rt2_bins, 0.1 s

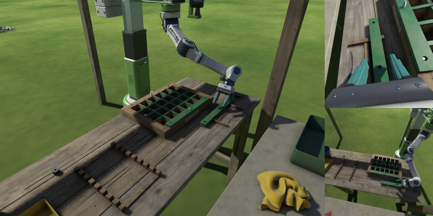R 932 -282 60, 0 -71 -70, -100 0 0, 56. Base. Camera 1410 -1368 748, -56 64 -53, 76 64 -2

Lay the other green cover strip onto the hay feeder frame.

0 128 128 125 128 128 128 104 128 128 128
